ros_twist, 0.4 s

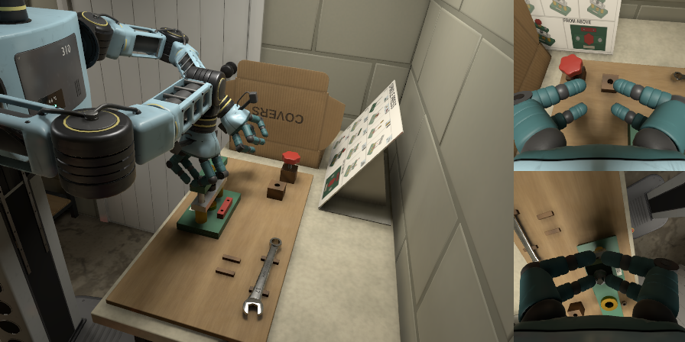R 400 -27 990, -7 -15 -99, -90 43 0, 5, tips 19 -11 107, 19 10 106, -19 15 108, -19 -13 107. L 532 193 993, 76 -7 -64, -10 -100 0, 30, tips 19 23 109, 19 -23 109, -19 -24 109, -19 24 109. Base. Camera 563 -669 1443, -4 85 -52, 99 9 7

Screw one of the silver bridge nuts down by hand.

right_twist: {linear: {x: -0.006, y: 0.004, z: -0.002}, angular: {x: -0.02, y: 0.01, z: -0.33}}
right_gripper: {position: 0.008}
right_thumb: {thumb_x: 0.000, thumb_y: 0.000, thumb_z: 0.000}
right_index: {index_x: 0.000, index_y: 0.004, index_z: 0.002}
right_middle: {middle_x: 0.000, middle_y: 0.007, middle_z: 0.003}
right_ring: {ring_x: 0.000, ring_y: -0.005, ring_z: 0.004}
left_twist: {linear: {x: 0.000, y: 0.000, z: 0.000}, angular: {x: 0.00, y: 0.00, z: 0.00}}
left_gripper: {position: 0.029}
left_thumb: {thumb_x: 0.000, thumb_y: 0.000, thumb_z: 0.000}
left_index: {index_x: 0.000, index_y: 0.000, index_z: 0.000}
left_middle: {middle_x: 0.000, middle_y: 0.000, middle_z: 0.000}
left_ring: {ring_x: 0.000, ring_y: 0.000, ring_z: 0.000}
cmd_vel: {linear: {x: 0.000, y: 0.000}, angular: {z: 0.000}}
